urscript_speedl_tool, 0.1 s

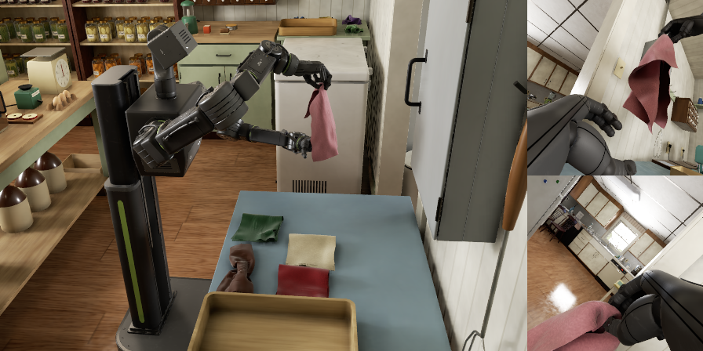R 162 494 1475, 46 88 7, 87 -47 14, 0, tips 14 36 102, 20 48 104, 5 47 104, -9 36 47, -18 35 43. L 143 773 1607, -16 14 -98, -77 60 21, 38, tips 13 -14 105, 20 -65 105, 5 -65 106, -8 -34 56, -18 -33 50. Base. Camera 1675, -1 47 88, 100 3 0

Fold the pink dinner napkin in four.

speedl(in_tool([0.005, 0.009, -0.011, 0.00, 0.00, 0.00]), a=5) # right
rq_move(253) # right
set_thumb([0.000, 0.000, 0.000]) # right
set_index([0.000, 0.000, 0.000]) # right
set_middle([0.000, 0.000, 0.000]) # right
set_ring([0.000, 0.000, 0.000]) # right
set_little([0.000, 0.000, 0.000]) # right
speedl(in_tool([0.007, -0.012, 0.015, 0.29, 0.39, -0.31]), a=5) # left
rq_move(135) # left
set_thumb([0.000, 0.000, 0.000]) # left
set_index([0.000, 0.000, 0.000]) # left
set_middle([0.000, 0.000, 0.000]) # left
set_ring([0.000, 0.000, 0.000]) # left
set_little([0.000, 0.000, 0.000]) # left
set_base([0.000, 0.000, 0.00])
